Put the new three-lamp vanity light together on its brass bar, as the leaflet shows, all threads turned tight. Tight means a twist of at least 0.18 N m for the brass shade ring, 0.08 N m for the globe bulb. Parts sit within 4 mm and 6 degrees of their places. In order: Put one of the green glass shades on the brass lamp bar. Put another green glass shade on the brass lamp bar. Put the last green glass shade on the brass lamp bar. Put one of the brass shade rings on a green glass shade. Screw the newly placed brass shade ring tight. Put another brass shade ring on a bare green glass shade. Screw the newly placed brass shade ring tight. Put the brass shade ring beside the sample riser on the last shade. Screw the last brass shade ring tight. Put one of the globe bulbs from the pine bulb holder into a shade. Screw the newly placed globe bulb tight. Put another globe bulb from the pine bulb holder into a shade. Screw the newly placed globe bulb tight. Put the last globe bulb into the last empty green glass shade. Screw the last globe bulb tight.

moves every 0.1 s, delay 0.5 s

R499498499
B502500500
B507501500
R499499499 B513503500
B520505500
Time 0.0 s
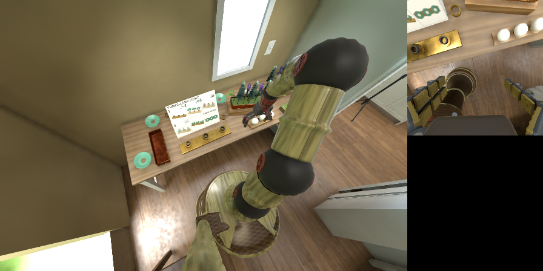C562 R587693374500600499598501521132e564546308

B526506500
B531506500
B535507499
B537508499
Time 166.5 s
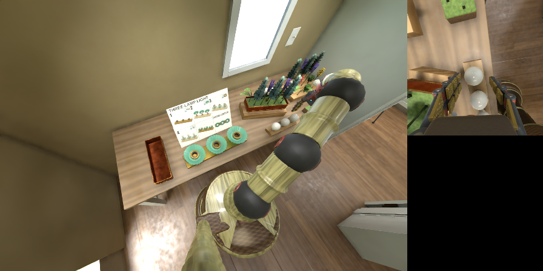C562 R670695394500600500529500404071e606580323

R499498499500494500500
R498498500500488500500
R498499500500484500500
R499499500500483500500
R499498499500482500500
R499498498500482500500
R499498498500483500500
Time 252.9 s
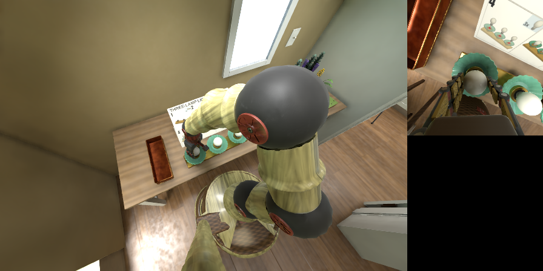C562 R490693325500600501561499580056e528538278

R501500499500554502500
R501500499500554502500
R501500499500554502500
R501499499500554502500
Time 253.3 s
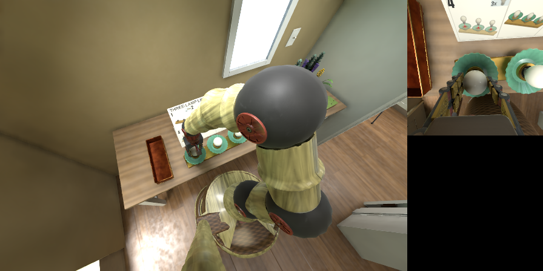C562 R490693325501600500595499532056e528538278

R501499500500554502500
R501499500500553501500
R501500499501553501500
R501500499501553501500
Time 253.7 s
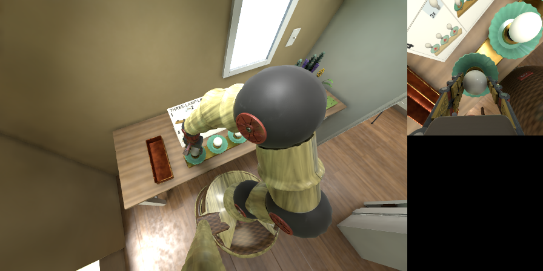C562 R491694325501600500590499456056e528539278

R501499499500553501500
R501499499500553501500
R501499499500550501500
R501499499500532501500
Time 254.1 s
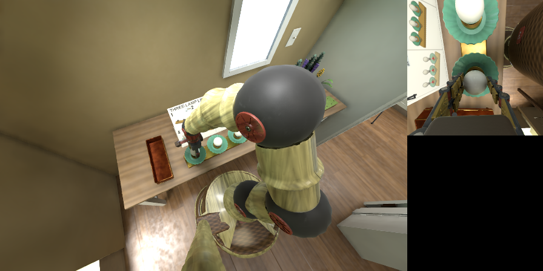C562 R491694325501600500532499405056e528539279

R501499499500512500500
hold
hold
R501499499500500500510
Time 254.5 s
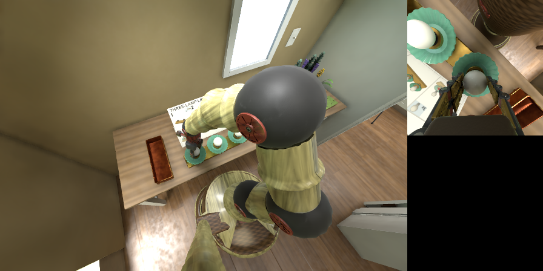C562 R491694325500600500457500410056e528539278

hold
hold
hold
hold
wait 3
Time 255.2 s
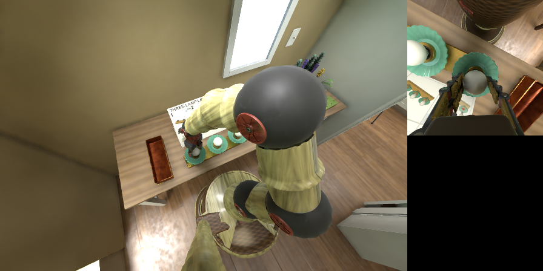C562 R491694325500600500440501420056e528539278

R502499500500496500500
R502499500500477500500
R501498499500456500500
R501498499500446500500
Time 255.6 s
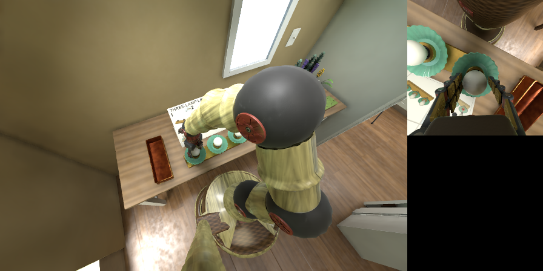C562 R491694325500600500440501420066e528539278

R501498499500444500500
R501499499501444500500
R501498499501443500500
R501498499500443499500
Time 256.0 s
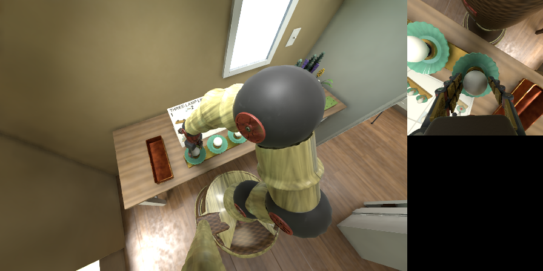C562 R491694325500600500452500412066e528539279

R501498500500444499500
R501499500500444499500
R502499499500443500500
R502498499500443500500
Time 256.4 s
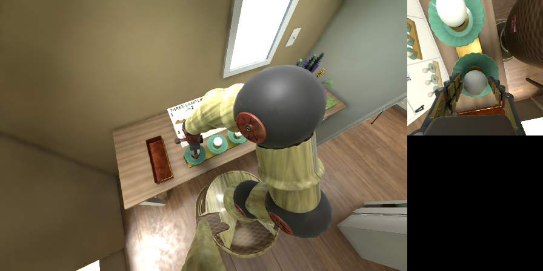C562 R491694325500600500530500404066e528539278

R502498499501444500500
R501499499501444500500
R501499499500444499500
R501498500500443499500
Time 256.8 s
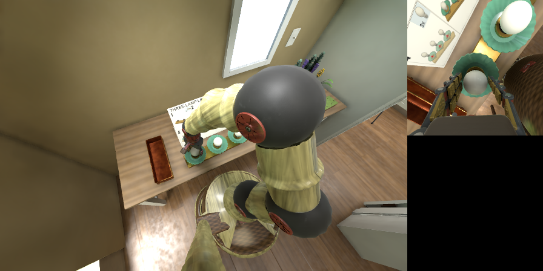C562 R491694325500600500590500457066e528539279

R501498500501443500500
R501499499501444500500
R501499499501444499500
R501498499500444499500
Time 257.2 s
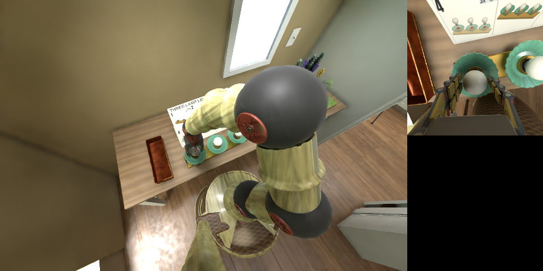C562 R491694325500600500592500538066e528539278

R501498499500443499500
R501499499500443500500
R501499499500444500500
R502498499501444500500
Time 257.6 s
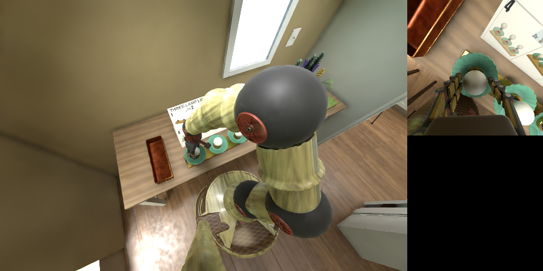C562 R491694325500600500534500594066e528539278

R501498499501444500500
R501498499501443499500
R501499500500443499500
R501499500500444500500
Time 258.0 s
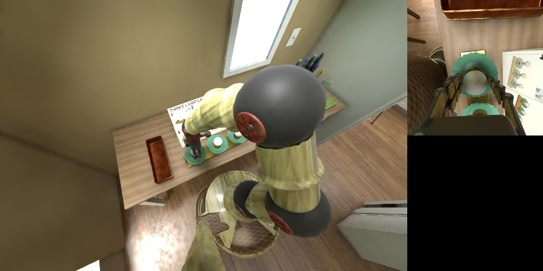C562 R491694325500600500454500589066e528539279

R501499499500448500500
R502498499501467500500
R502498499500487500500
R501498499
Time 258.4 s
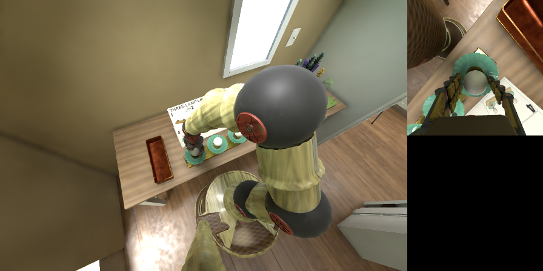C562 R491694325500600500403500526066e528538278

R500498499500500500487
R501499499
hold
hold
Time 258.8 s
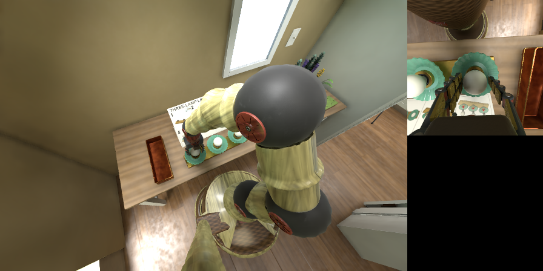C562 R491694325500600500409500458066e528538278

hold
hold
hold
hold
